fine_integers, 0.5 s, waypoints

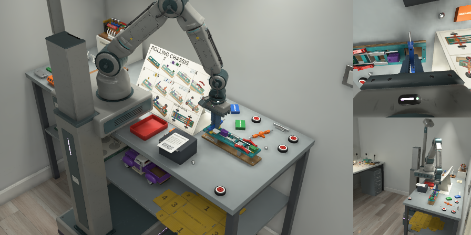R 269 -404 79, -1 0 -100, 3 100 0, 11. Base. Camera -931 -1278 1134, 61 56 -57, 68 -74 0
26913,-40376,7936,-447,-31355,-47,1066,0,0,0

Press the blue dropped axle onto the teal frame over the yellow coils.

26846,-40318,6793,-449,-31355,-49,16,-7,-1,-1
